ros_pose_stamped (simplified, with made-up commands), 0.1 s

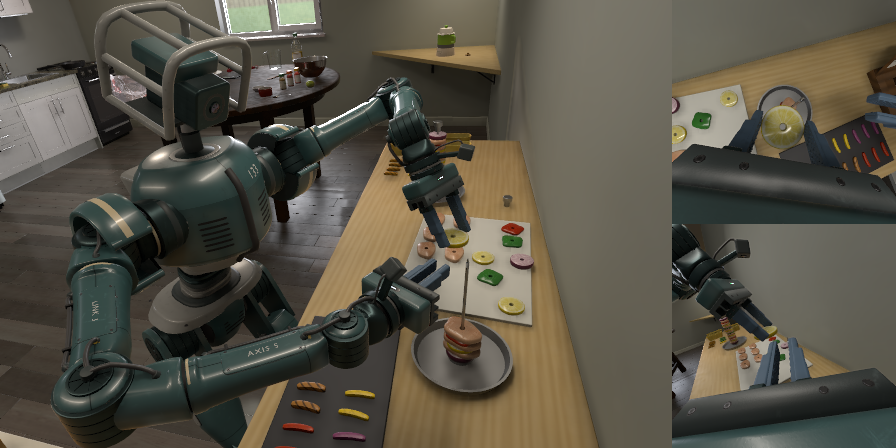R 528 61 283, 16 99 -3, 99 -16 -1, 14. L 502 189 276, 49 -9 -87, -18 -98 0, 57. Base. Camera 764 -464 704, -56 67 -50, 80 60 -9
right_pose: {position: {x: 0.5284, y: 0.0609, z: 0.2828}, orientation: {x: -0.548, y: -0.461, z: -0.530, w: 0.454}}
right_gripper: {position: 0.0142}
left_pose: {position: {x: 0.5017, y: 0.1887, z: 0.2756}, orientation: {x: 0.962, y: -0.086, z: 0.258, w: 0.021}}
left_gripper: {position: 0.0575}
base: {forward: 0.0000, left: 0.0000, turn_left: 0.000}

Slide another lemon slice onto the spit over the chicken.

right_pose: {position: {x: 0.5285, y: 0.0608, z: 0.2827}, orientation: {x: -0.548, y: -0.461, z: -0.530, w: 0.454}}
left_pose: {position: {x: 0.5202, y: 0.1735, z: 0.2751}, orientation: {x: 0.962, y: -0.086, z: 0.258, w: 0.021}}
left_gripper: {position: 0.0568}
base: {forward: -0.0001, left: 0.0000, turn_left: 0.000}
